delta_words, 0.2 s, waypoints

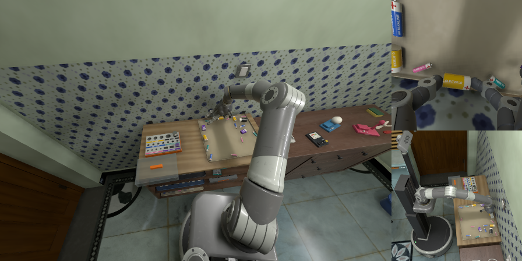R 197 748 736, -7 98 20, -95 0 -32, 47, tips 0 -37 176, 30 112 166, 0 34 178, -30 113 166. Base. Camera 1652, 0 78 63, 100 0 0

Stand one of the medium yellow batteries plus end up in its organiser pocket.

R left 3 up 1 near 14 tipnear 1 cw 9 close 15t500502499i500500500m500496499r500500500 B500500500
